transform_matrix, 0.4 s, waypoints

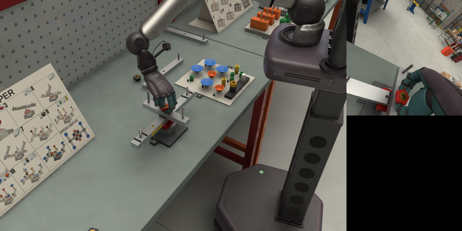R 444 290 122, 0 -1 -100, -88 47 -1, 26, tips 14 25 124, 24 66 125, 6 66 125, -10 41 59, -21 40 53. Base. Camera 80 1179 909, 27 -71 -65, -94 -35 0
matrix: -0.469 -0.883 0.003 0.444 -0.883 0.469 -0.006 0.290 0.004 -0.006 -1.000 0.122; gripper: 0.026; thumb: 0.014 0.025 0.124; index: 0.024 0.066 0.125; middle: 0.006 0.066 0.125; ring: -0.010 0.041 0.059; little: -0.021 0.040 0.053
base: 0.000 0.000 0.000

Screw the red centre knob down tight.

matrix: -0.998 -0.057 -0.002 0.444 -0.057 0.998 0.001 0.291 0.002 0.001 -1.000 0.123; gripper: 0.012; thumb: 0.017 0.045 0.119; index: 0.022 0.056 0.123; middle: 0.006 0.057 0.122; ring: -0.010 0.042 0.057; little: -0.021 0.040 0.052
base: 0.000 0.001 0.000
